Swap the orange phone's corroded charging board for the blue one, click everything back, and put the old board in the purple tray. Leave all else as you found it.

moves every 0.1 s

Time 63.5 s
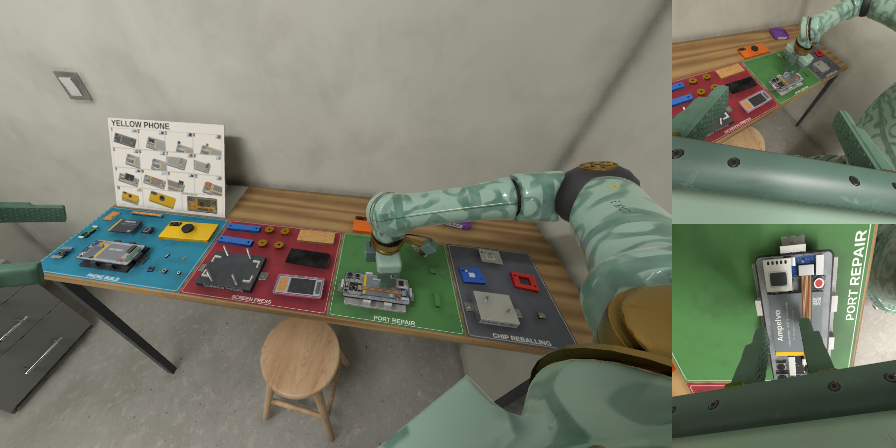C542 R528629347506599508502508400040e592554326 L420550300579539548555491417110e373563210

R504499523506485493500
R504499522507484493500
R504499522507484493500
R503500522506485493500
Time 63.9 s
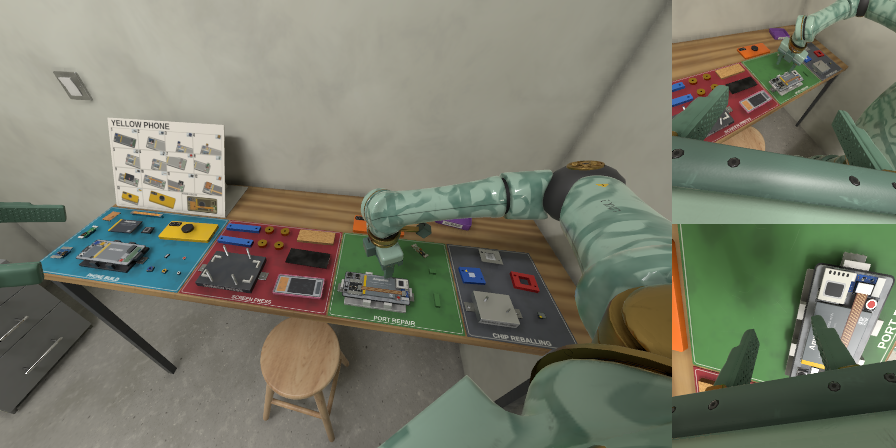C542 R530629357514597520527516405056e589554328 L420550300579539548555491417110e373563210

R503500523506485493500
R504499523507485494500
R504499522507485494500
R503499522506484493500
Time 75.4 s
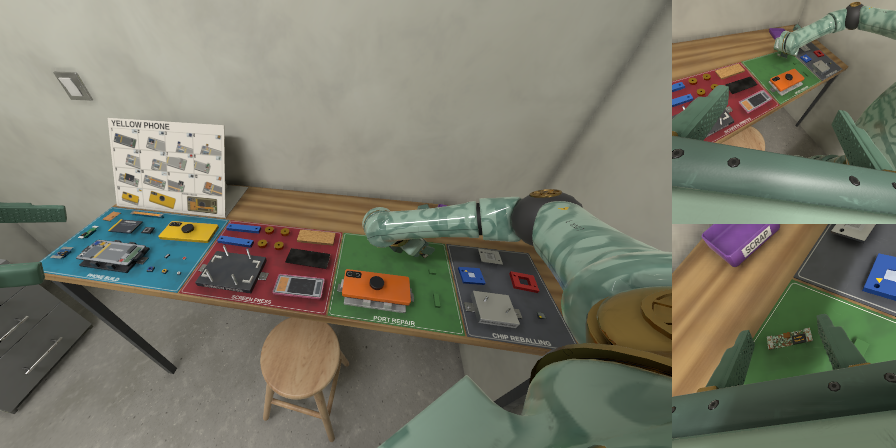C542 R561632379566564539551500414067e583566327 L420550300579539548555491417110e372563210

hold
hold
R503507500
R505514501500499500500
R504516502
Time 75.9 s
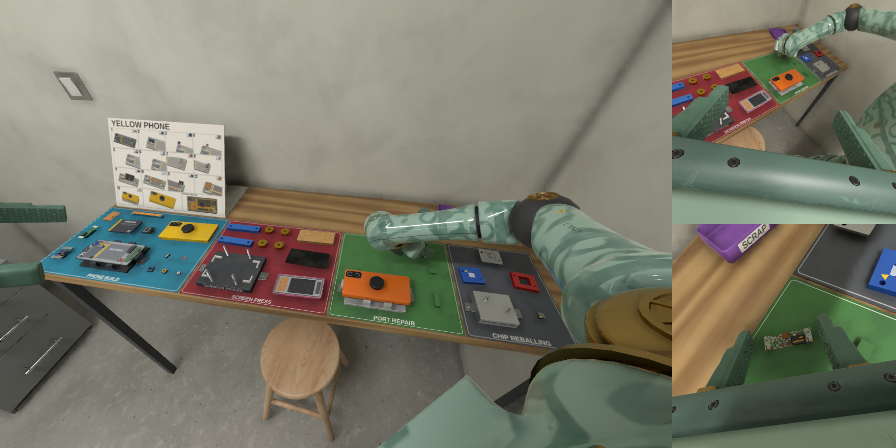C542 R562636379566564539552500414067e583567327 L420550300579539548555491417110e373563210

R503514501
R502509500
R501504499
R500501499
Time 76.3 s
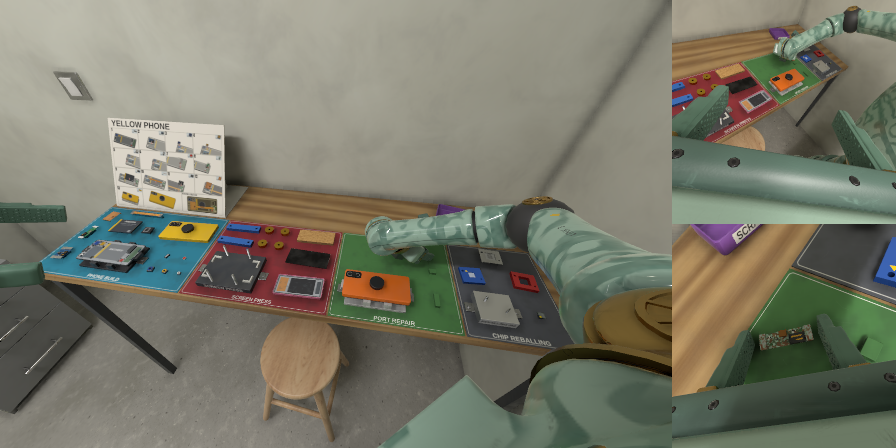C542 R563640379566564539552500414067e582569326 L420550300579539548555491417110e373563210

hold
R500500500500499500460
R500500500500499500460
R500500499500500500460
R500500499500500500490
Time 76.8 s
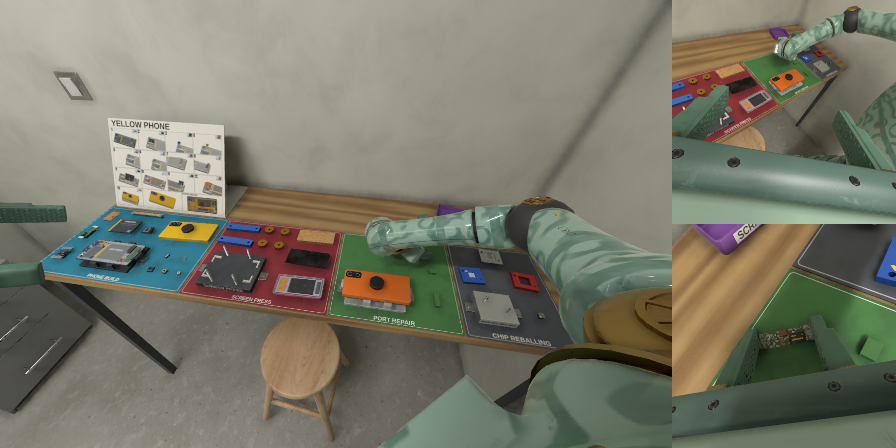C542 R563640379566564540552500415055e582569326 L420550300579539548555491417110e373563210

R500500500500500500490
R501500500500500500490
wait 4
R501485500
R502470502500499500500
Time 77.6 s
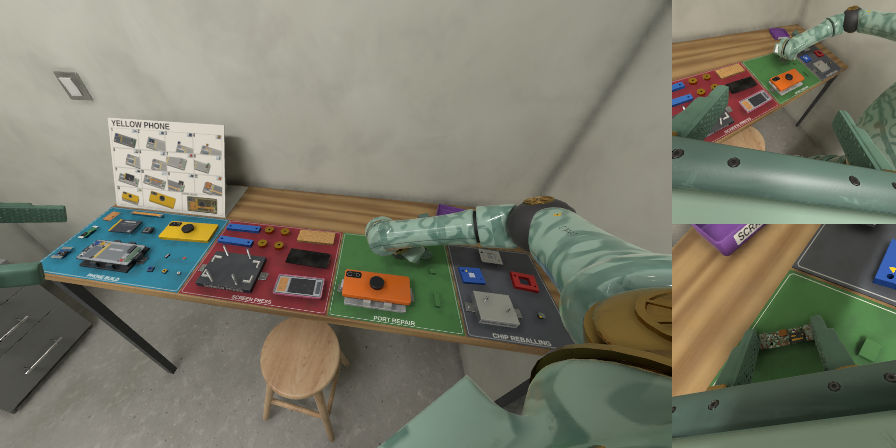C542 R563637379566564540552500415055e583568326 L420550300579539548555491417110e373563210

R506470507500497501500
R513479513499494500500
R522488523499488500500
R529494531499484501500
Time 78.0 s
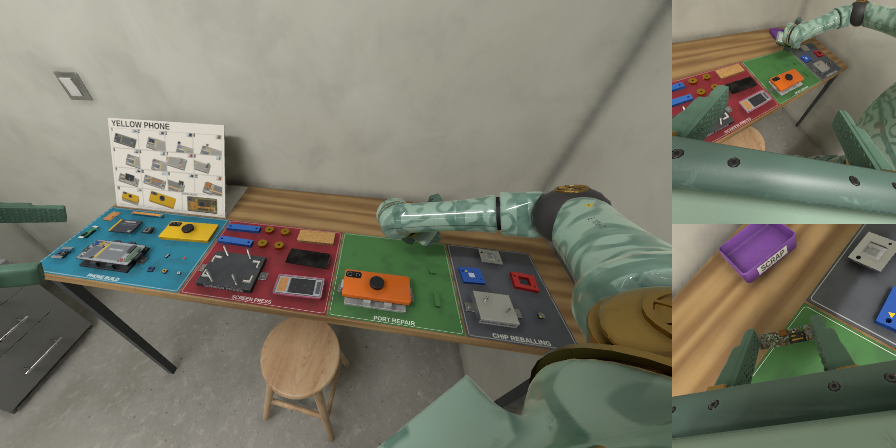C542 R569628386561565546561499421055e591562324 L420550300579539548555491417110e373563210

R533497534499482501500
R534498535500480501500
R534498536500480501500
R535498536499480501500
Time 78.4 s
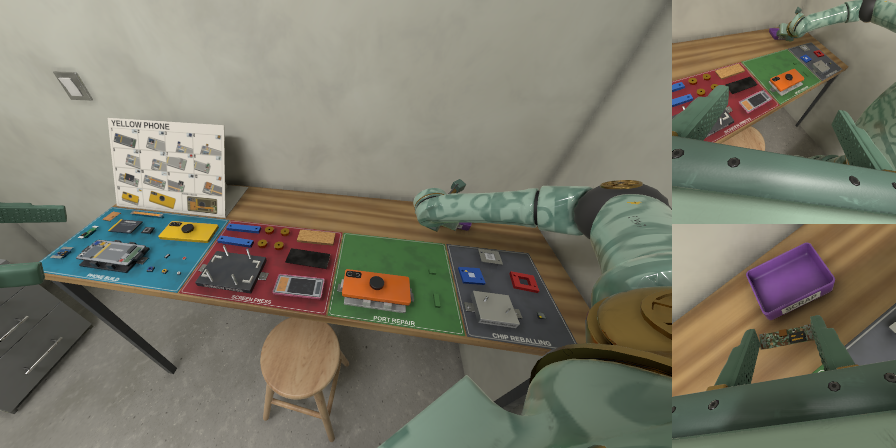C542 R583627401545566560580499440055e600557319 L420550300579539548555491417110e372563210

R535499536499480502500
R534500535499481502500
R532504532499484501500
R527507527500488500500e491503507
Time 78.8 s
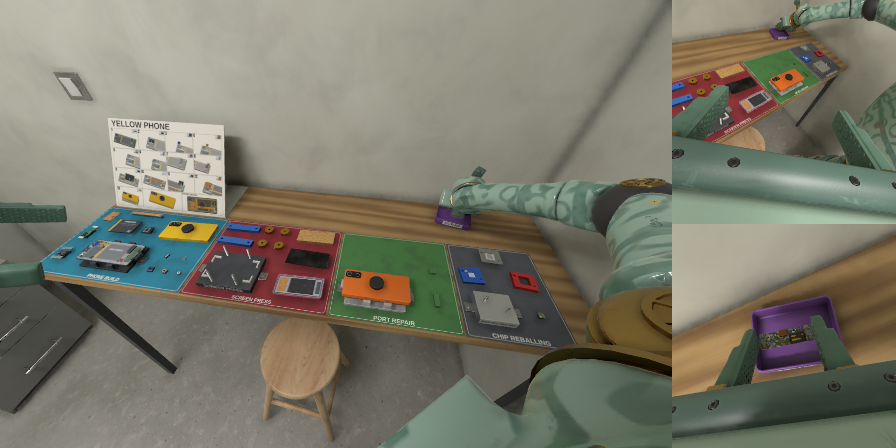C542 R598627416527568568593500464055e602556318 L420550300579539548555491417110e372563210

R516506516500493500500
R507501507
R502500501
hold
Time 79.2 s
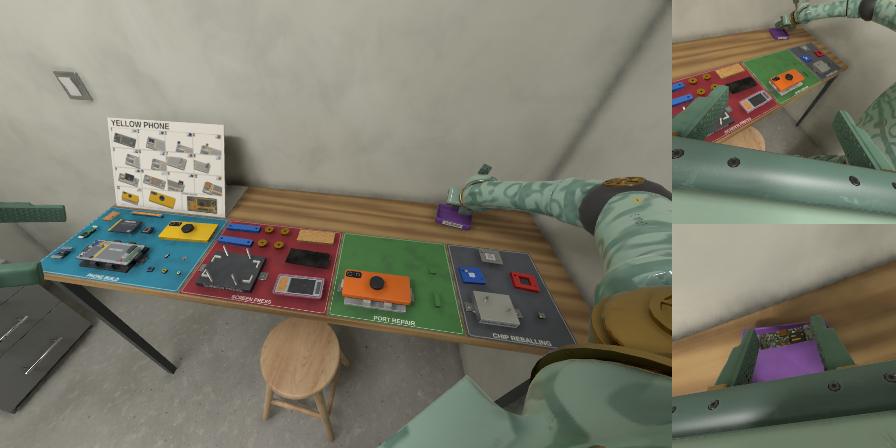C542 R603629421522568570595500470055e600556320 L420550300579539548555491417110e372563210

hold
hold
R495507495
R491514492
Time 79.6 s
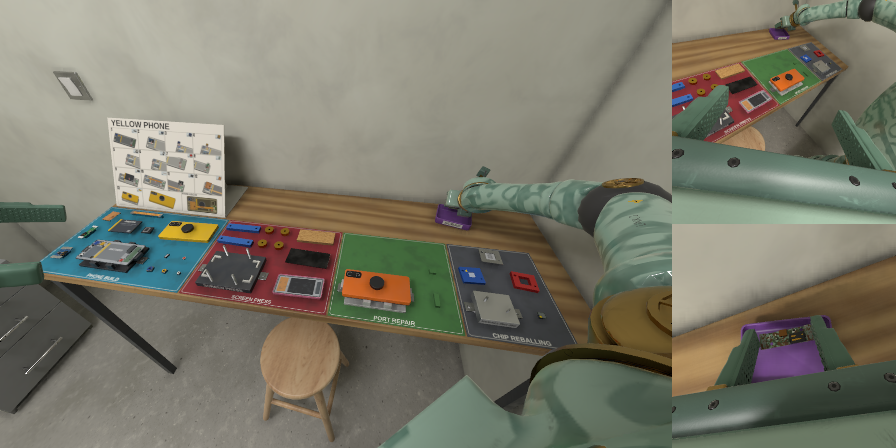C542 R601631419522568570595500470055e600557319 L420550300579539548555491417110e372563210

R493517494
R497516497
R499515498
R499513499
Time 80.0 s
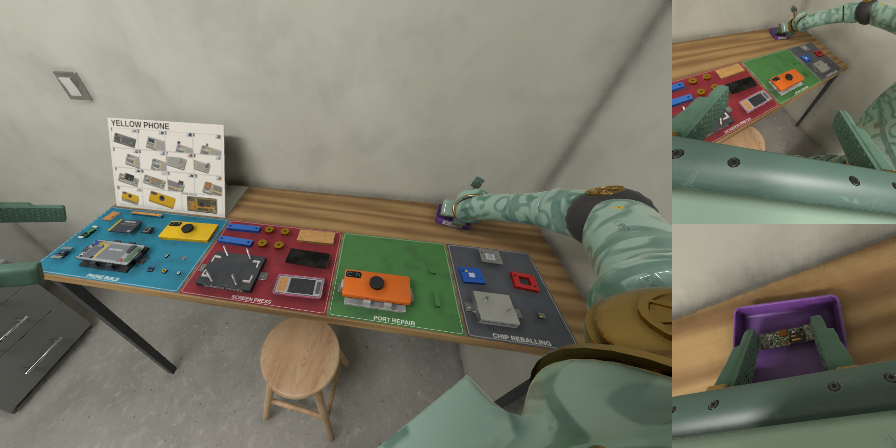C542 R600638418522568570595500470055e598560320 L420550300579539548555491417110e372563210

R500509499
R500505499
hold
hold
R500505499499500500510
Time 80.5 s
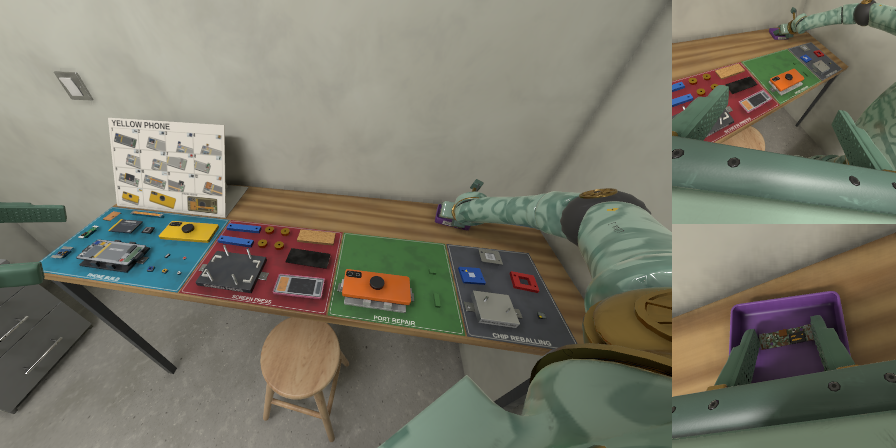C542 R600639419522567571595500470055e597562321 L420550300579539548555491417110e373563211

R500505499499500500506
hold
hold
hold
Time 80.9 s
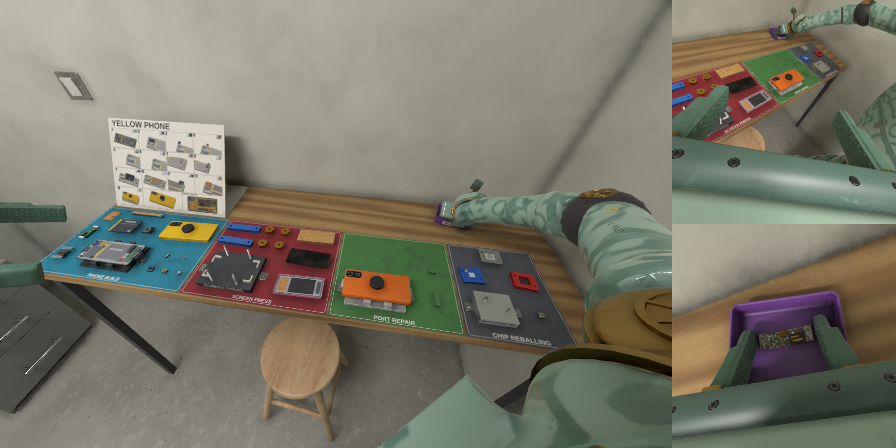C542 R600639419522567571595500470061e597562321 L420550300579539548555491417110e373563211

hold
R500503499
R500493498
R500481497
R499468496
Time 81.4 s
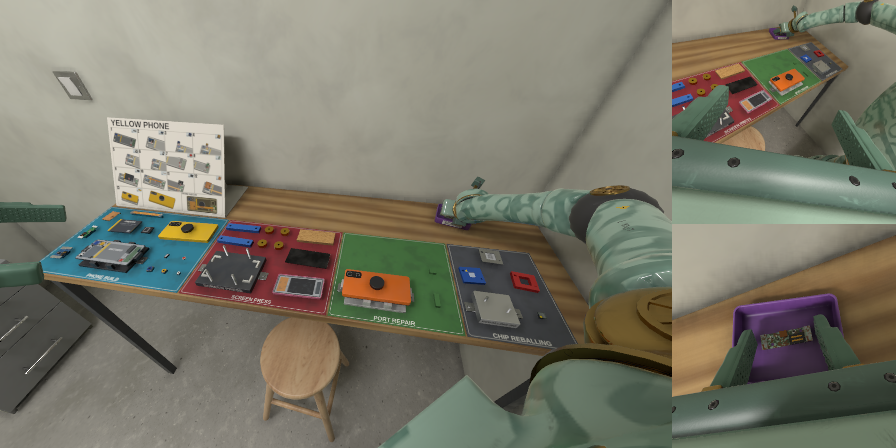C542 R600635417522568570595500469061e600559319 L420550300579539548555491417110e372563210

R498462494500500500514
R498459492
R498459492
R498463493
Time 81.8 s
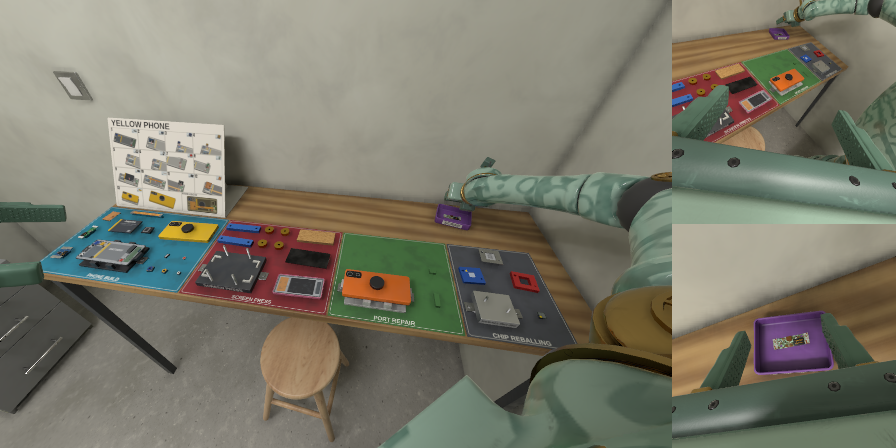C542 R599618414522568570595500469075e608550314 L420550300579539548555491417110e372563210

R498470494
R499483497
R500495499
hold
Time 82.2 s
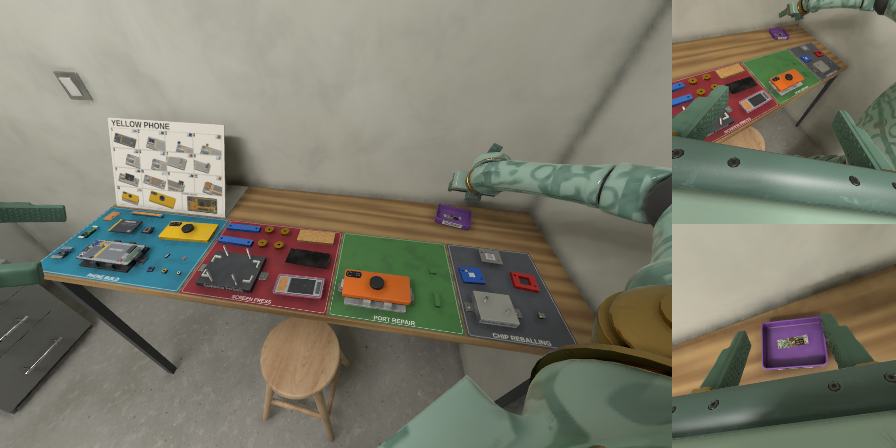C542 R598610413522568570595500470075e611547311 L420550300579539548555491417110e373563210

hold
hold
hold
hold
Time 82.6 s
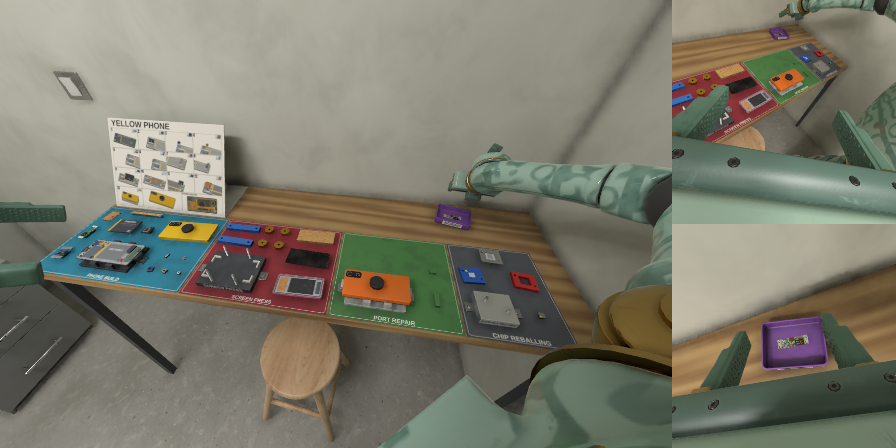C542 R598610413522568570595500470075e611547311 L420550300579539548555491417110e372563210

hold
hold
hold
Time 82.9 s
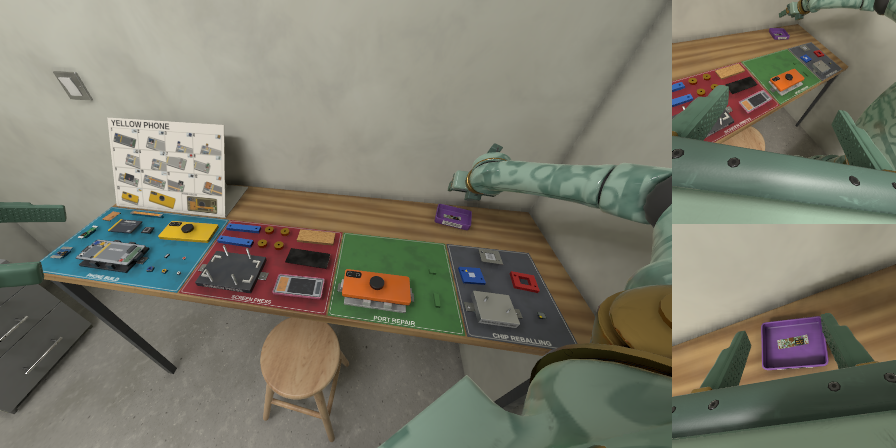C542 R598610413522568570595500470075e610547311 L420550300579539548555491417110e372563210

hold
R500499500
done
